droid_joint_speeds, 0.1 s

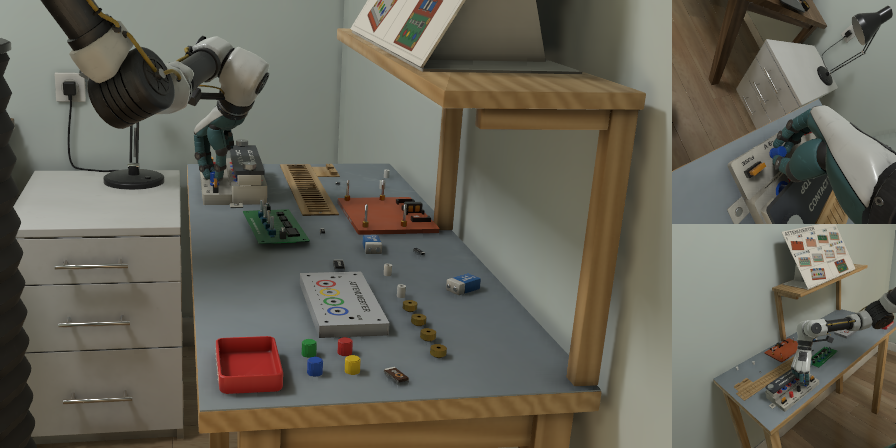R joints 13 28 84 54 -75 -57, 464 -349 46, 2 -7 -100, 63 78 -5, 8, tips 15 35 124, 24 57 125, 6 58 125, -10 42 56, -22 42 51. Torso joints 448. Base. Camera -1091 -853 474, 94 16 -31, 18 -98 4

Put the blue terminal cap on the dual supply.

[-0.51, -0.49, 0.58, -1.84, 0.70, 1.85, 1.00, 0.000, 0.000, 0.000, 0.000, 0.000, 0.000, 0.000, 0.000, 0.000, 0.000, 0.000, 0.000, 0.000, 0.000, 0.000, 0.000, 0.000, 0.000, 0.00]
